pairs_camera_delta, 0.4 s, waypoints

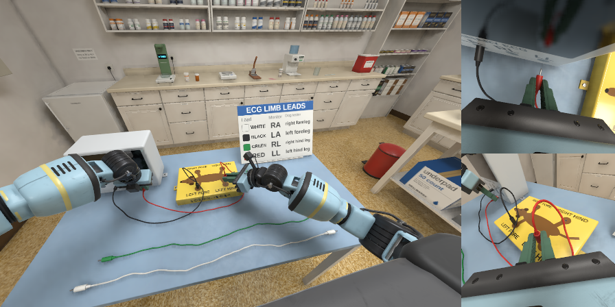R -15 99 638, -77 10 64, 49 -55 67, 12. L -362 141 640, -13 51 85, 98 -7 19, 11. Base. Camera 572, 0 -78 -63

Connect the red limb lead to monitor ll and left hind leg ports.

R: position x=+0 y=+1 z=+2 rotation rx=+0.3 ry=+0.1 rz=+0.3 grip=-12 | L: position x=-1 y=-1 z=+1 rotation rx=+0.0 ry=+0.0 rz=+0.0 grip=-11
